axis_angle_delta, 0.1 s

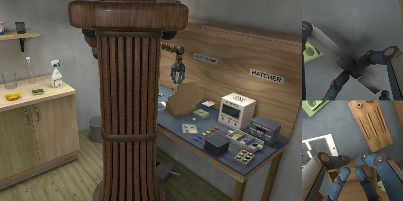R 548 -413 1053, 0 2 -100, -61 -79 -1, 22, tips 0 -21 179, 21 0 179, 0 21 179, -20 0 179. L 685 -72 950, -12 -4 -99, -87 48 9, 27, tips 0 23 163, 116 0 177, 0 -23 163, -123 0 175. Base. Camera -1605 -21 1858, 91 -7 -42, -6 -100 3

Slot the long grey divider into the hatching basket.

right position: 0.7 1.6 0.6; rotation: 0.65 -0.15 -0.74 6.0; gripper: 2.2; thumb: 0.0 0.0 0.0; index: 0.0 0.0 0.0; middle: 0.0 0.0 0.0; ring: 0.0 0.0 0.0
left position: -1.3 -1.5 1.0; rotation: -0.06 0.60 0.80 11.2; gripper: 1.3; thumb: 0.0 -0.5 -0.3; index: 0.0 0.0 0.0; middle: 0.0 0.7 -0.4; ring: -0.6 0.0 -0.4
base: 0.0 0.0 0.0
